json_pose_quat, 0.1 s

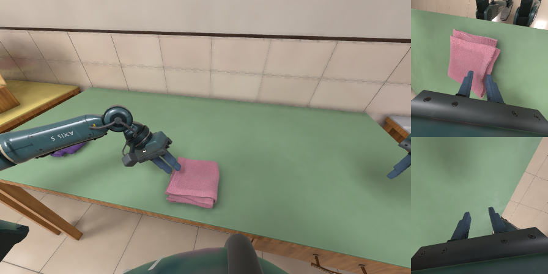R 398 -396 964, 0 -1 -100, -86 -51 1, 41. L 404 174 880, 3 -54 -84, -1 84 -54, 28. Base. Camera 113 15 1273, 75 14 -65, 18 -98 0
{"right": {"position": [0.398, -0.396, 0.964], "rotation": [0.004, 0.869, -0.494, 0.000], "gripper": 0.041}, "left": {"position": [0.404, 0.174, 0.880], "rotation": [0.012, -0.008, 0.959, -0.282], "gripper": 0.028}, "base": [0.000, 0.000, 0.000]}

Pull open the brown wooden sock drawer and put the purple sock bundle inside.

{"left": {"position": [0.408, 0.215, 0.899], "rotation": [0.033, -0.015, 0.971, -0.236], "gripper": 0.043}}
